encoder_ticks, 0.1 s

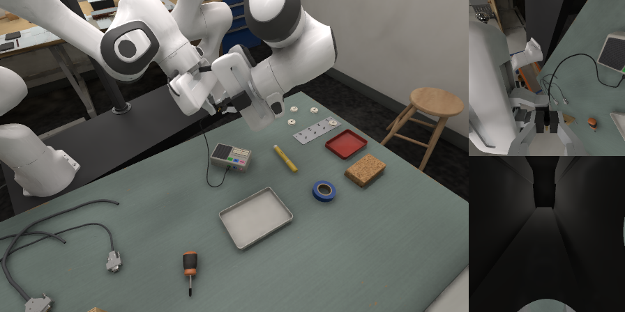R joints 30 4 18 129 -46 22 44, 465 92 1029, 52 20 -83, 62 -76 20, 5. L joints 14 10 -2 118 47 92 -62, 482 113 1034, -59 -62 -52, 52 20 -83, 7. Camera 887 -185 1399, -52 42 -75, 67 74 -5
2385,2095,2255,3518,1529,2296,2549,5,2213,2162,2021,3392,2582,3093,1346,7

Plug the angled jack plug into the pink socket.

2384,2096,2255,3516,1529,2296,2548,26,2213,2162,2021,3391,2582,3093,1346,0
